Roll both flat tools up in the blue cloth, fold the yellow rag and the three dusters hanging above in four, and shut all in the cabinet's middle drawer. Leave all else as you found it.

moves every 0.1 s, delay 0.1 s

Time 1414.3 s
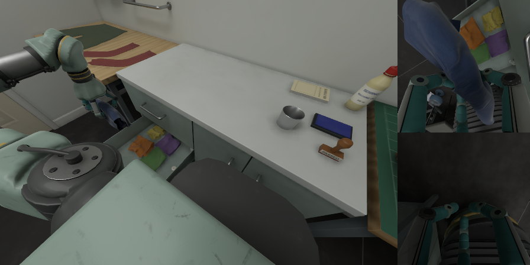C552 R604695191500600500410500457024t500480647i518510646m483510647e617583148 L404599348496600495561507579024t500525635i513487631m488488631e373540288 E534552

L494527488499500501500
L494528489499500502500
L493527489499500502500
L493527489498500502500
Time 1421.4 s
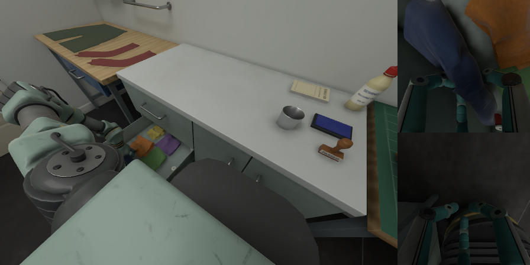C552 R604696191500600500410500457024t500480647i518510646m483510647e617583148 L395681335490599486566517573024t500525635i513487631m488488631e387558317 E534552

L503503503504496498500
L503503502504496498500
L502502502504496498500
L502502502503496499500
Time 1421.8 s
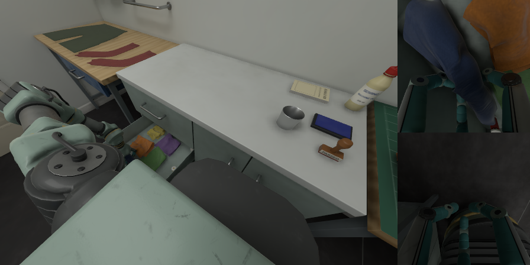C552 R604696191500600500410500457024t500480647i518510646m483510647e617583148 L396682336493599490563512577024t500525635i513487631m488488631e388559318 E534552

L502501502503497499500
L502501502502498499500
hold
L500500500501499499500
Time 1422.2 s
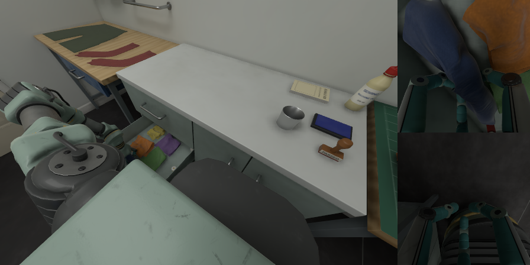C552 R604696191500600500410500457024t500480647i518510646m483510647e617583148 L396683337494600493560509579024t500525635i513487631m488488631e388559318 E534552

L500499500501499500500
hold
hold
hold
